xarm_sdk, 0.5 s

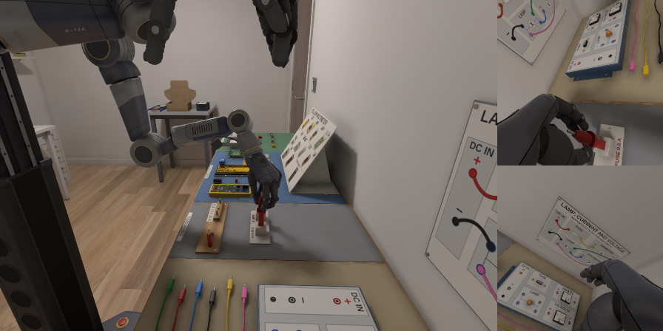R 488 -258 490, 0 0 -100, 100 0 0, 96, tips 15 -12 123, 21 106 124, 4 106 125, -13 107 122, -28 104 102. L 507 126 107, -1 0 -100, -71 71 0, 20, tips 14 -30 124, 24 -65 126, 6 -65 125, -10 -39 63, -21 -39 57. Base. Camera 548 -510 482, -11 92 -38, 99 12 0
right.set_servo_cartesian([487.9, -257.8, 489.8, -179.9, 0.1, 90.1])
right.set_gripper_position(850)
right.move_thumb(15.0, -12.0, 123.1)
right.move_index(21.1, 105.6, 124.2)
right.move_middle(4.0, 106.3, 125.3)
right.move_ring(-12.5, 106.7, 121.6)
right.move_little(-28.1, 104.4, 102.2)
left.set_servo_cartesian([507.4, 126.0, 106.9, 179.9, -0.4, -134.9])
left.set_gripper_position(179)
left.move_thumb(14.5, -29.5, 124.3)
left.move_index(23.8, -64.9, 125.6)
left.move_middle(5.8, -64.5, 125.4)
left.move_ring(-9.5, -38.9, 63.0)
left.move_little(-21.4, -39.1, 56.7)
base.move(0.0, 0.0, 0.0)

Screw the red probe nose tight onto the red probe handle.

right.set_servo_cartesian([488.0, -257.8, 489.7, -179.8, 0.1, 90.0])
left.set_servo_cartesian([508.6, 123.3, 107.5, 179.7, -0.1, -75.1])
left.set_gripper_position(177)
left.move_thumb(14.7, -30.1, 124.3)
left.move_index(23.8, -65.0, 125.6)
left.move_middle(5.8, -64.0, 125.4)
left.move_ring(-9.5, -40.0, 65.1)
left.move_little(-21.4, -39.1, 58.6)
base.move(0.2, 0.1, 0.0)
